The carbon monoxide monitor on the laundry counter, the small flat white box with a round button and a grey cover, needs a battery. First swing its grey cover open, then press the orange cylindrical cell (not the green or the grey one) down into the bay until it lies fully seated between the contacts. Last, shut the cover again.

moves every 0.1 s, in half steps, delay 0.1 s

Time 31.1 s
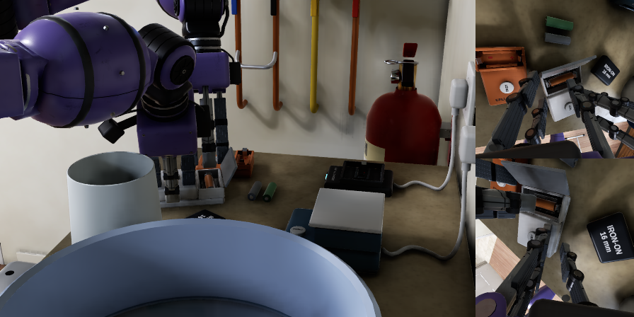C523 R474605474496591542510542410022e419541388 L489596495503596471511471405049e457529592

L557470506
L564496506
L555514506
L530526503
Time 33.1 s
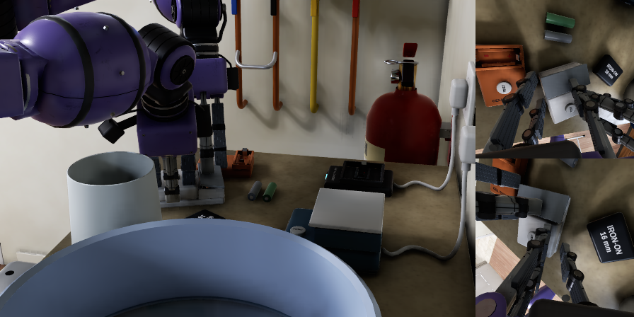C523 R474605474496591542510542410022e419541387 L486604495503596471511471405050e458531592

L501520502
L502526506
L502530508
hold
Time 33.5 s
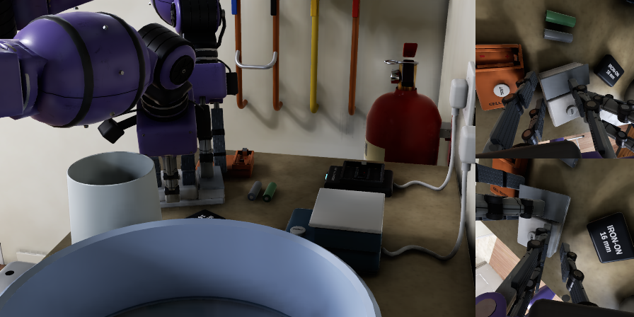C523 R474605474496591541510542410022e419541388 L486605495504595469511468406050e457532593

hold
R500496500 L501500504
R499474498 L500474500
R501446496e496462501 L500446500
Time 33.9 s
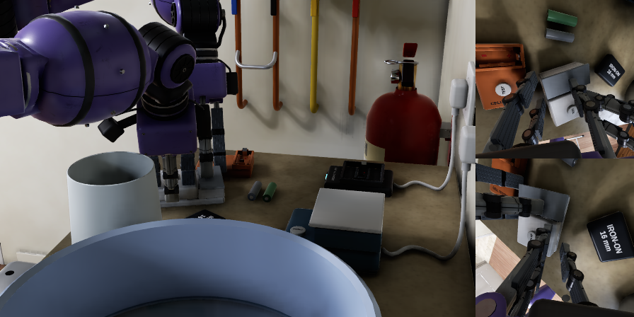C523 R474603474495591541510541409022e419540388 L486603495503595470511470405050e457531592

R499428490500500500540 L496428509502500499540
R501418481500500500540 L494430526500500500540
R504418474500500500540 L495440543501500502540
R506418474500500500540 L496440549502500499540
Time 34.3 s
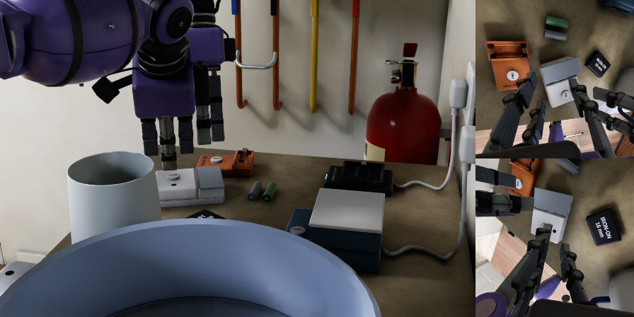C523 R474585470496591541510541409023e417531386 L485588500503595470512470405050e452526597

R502428477498500501540e489464499 L494436549502500499540
R501442481500500500540e489468499 L495442545500500500540
R500458485500500500540 L498450540500500500540
R502478491500500500540 L499462529501500502538
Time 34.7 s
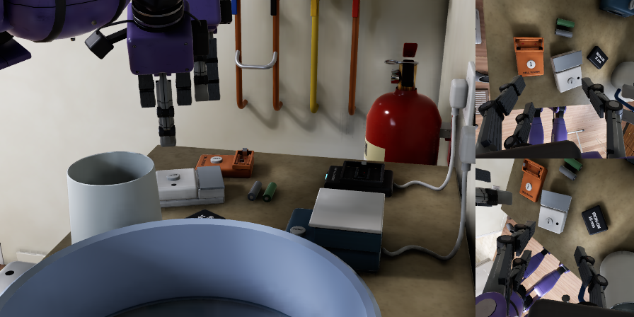C523 R475572466496591541510541409092e414524385 L484575511504596471511470405093e443522603

R501494498500500500536 L499474521
L499486511
hold
hold
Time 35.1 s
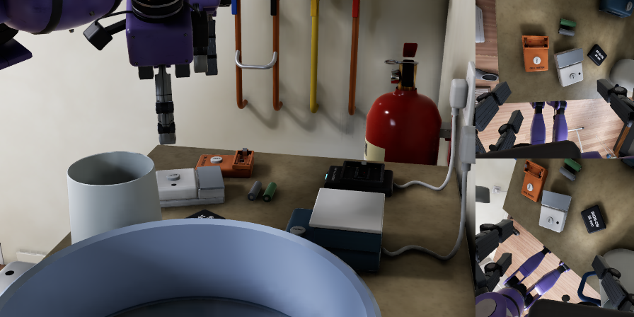C523 R475571466496591541510541409128e414524385 L484572513503596471512471405128e441522605

hold
hold
hold
hold
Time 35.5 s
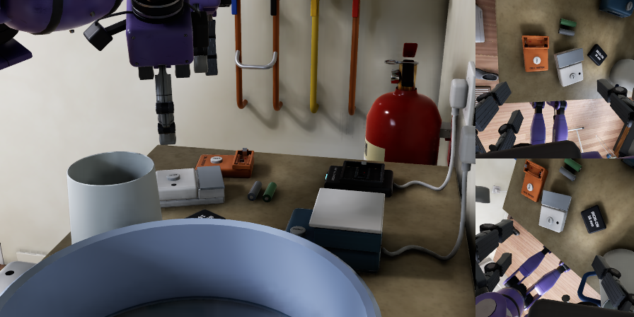C523 R475571466496591541510541409128e414524385 L484572513503596471512471405128e441522605

hold
hold
hold
hold
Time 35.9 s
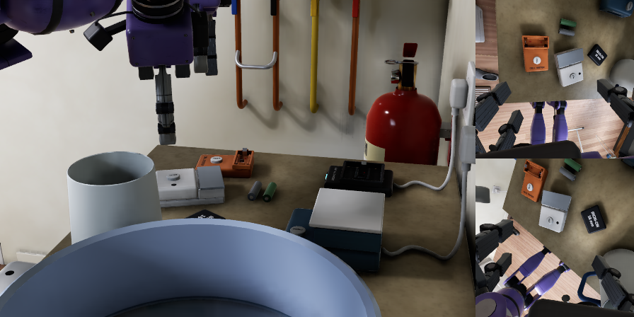C523 R475571466496591541510541409128e414524385 L484572513503596471512471405128e441522605

done
